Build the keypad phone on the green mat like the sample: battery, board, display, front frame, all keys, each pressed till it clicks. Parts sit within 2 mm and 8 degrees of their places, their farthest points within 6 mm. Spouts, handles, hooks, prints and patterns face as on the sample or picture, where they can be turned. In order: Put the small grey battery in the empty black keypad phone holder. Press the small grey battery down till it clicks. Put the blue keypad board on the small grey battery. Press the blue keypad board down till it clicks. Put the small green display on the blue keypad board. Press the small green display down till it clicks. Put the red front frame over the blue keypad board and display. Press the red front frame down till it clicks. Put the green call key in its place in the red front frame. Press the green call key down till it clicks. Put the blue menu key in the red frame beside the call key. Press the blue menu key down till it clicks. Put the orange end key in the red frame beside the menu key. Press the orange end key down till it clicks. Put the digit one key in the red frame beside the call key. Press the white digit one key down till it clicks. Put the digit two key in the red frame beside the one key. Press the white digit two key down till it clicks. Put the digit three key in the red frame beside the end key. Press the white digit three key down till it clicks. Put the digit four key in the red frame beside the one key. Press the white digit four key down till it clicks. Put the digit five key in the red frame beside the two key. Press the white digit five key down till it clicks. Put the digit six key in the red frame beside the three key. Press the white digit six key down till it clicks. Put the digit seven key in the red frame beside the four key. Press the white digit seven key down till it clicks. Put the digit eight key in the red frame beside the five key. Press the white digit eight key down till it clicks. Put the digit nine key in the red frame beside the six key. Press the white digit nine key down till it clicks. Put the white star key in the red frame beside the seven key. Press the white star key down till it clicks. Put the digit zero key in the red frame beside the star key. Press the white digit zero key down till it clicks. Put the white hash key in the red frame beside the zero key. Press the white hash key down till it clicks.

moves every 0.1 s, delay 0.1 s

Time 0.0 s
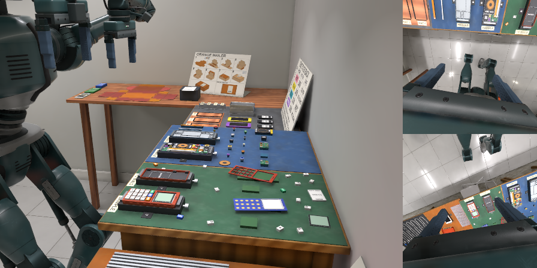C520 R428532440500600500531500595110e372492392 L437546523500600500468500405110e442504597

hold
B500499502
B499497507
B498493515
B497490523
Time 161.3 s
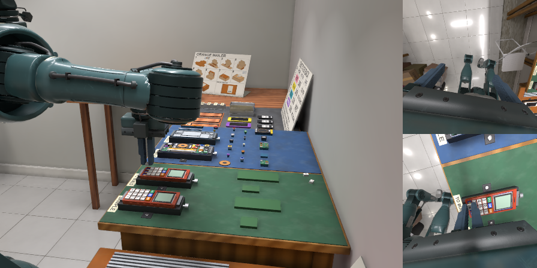C520 R465600457500600500599500486009e490537385 L359546510500600500589500454110e287504527

hold
R500501500
hold
hold
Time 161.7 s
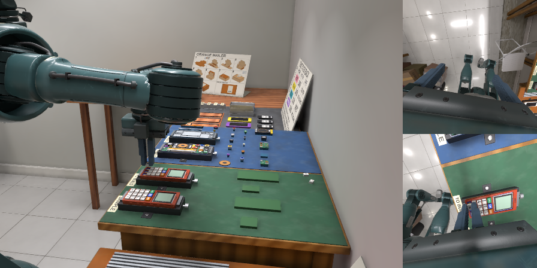C520 R465600457500600500599500485009e490537385 L359546510500600500589500454110e287504527

hold
R500501500
R500503500
R500504501500499500500
R500504501
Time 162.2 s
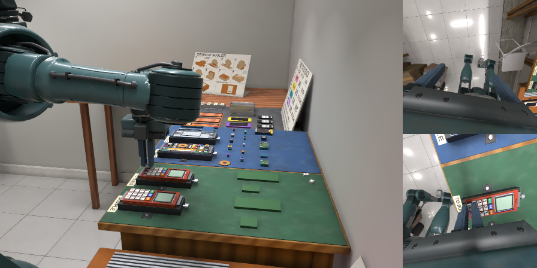C520 R465601457500600500599500485009e490537385 L359546510500600500589500454110e287504527

R500503500
R500502499500500500504
hold
R500501500
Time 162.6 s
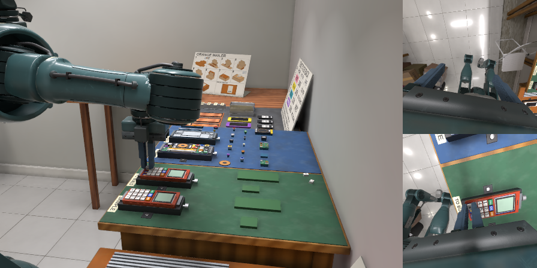C520 R465602457500600500599500486009e490537386 L359546510500600500589500454110e287504527

hold
R500500500
R500498500
R500496500500500500494
hold
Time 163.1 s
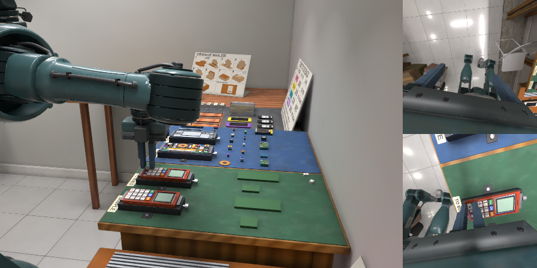C520 R465603457500600500599500486013e490537386 L359546510500600500589500454110e287504527

R500499500
hold
R500500500
R500502500
R500505499
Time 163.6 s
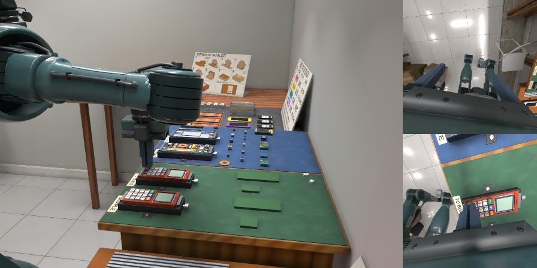C520 R465602457500600500599500486004e490537386 L359546510500600500589500454110e287504527

R500507499
R500507499
R500509499
R500510499
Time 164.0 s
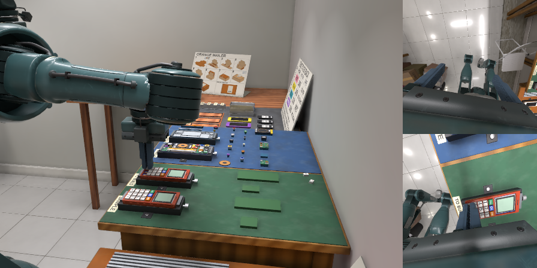C520 R465603457500600501599500486004e490537385 L359546510500600500589500454110e287504527

hold
hold
R500504499
R502498499499501501500
R509492499500505501500
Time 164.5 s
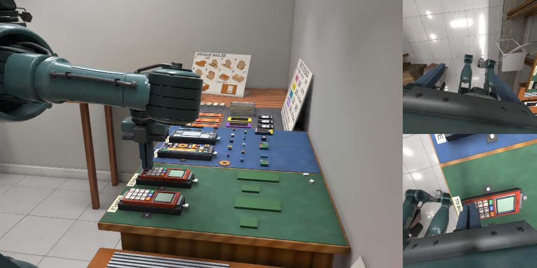C520 R465603457500600501599500486004e490537386 L359546510500600500589500454110e286504527

R518488499500510500518
R531492498500518500500
R544498498500524500500
R553500497500529500500
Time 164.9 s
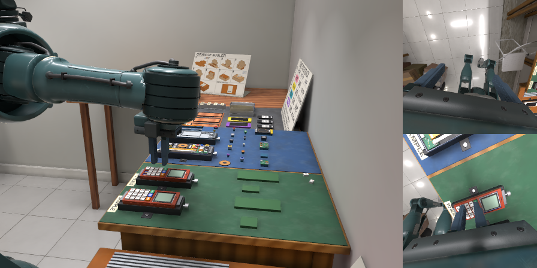C520 R475599456500600500594501466022e489536382 L359546510500600500589500454110e287504527

R558500497501532499500
R560500497503533497500
R563500498504533495500
R564500498505533492500
